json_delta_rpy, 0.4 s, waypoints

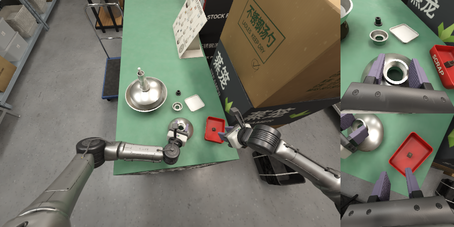R 403 -231 161, 36 30 -88, 64 -77 0, 33. L 462 -41 66, 91 -26 -33, -28 -96 0, 49. Base. Camera 221 4 716, 43 3 -90, 6 -100 0

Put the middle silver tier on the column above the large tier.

{"right": {"position": {"x": 0.2, "y": 0.6, "z": 0.1}, "rotation": {"roll": 0.1, "pitch": 0.0, "yaw": -0.2}}, "left": {"position": {"x": 0.4, "y": 0.0, "z": 36.3}, "rotation": {"roll": -0.1, "pitch": -0.2, "yaw": -0.4}, "grip": 0.42}}
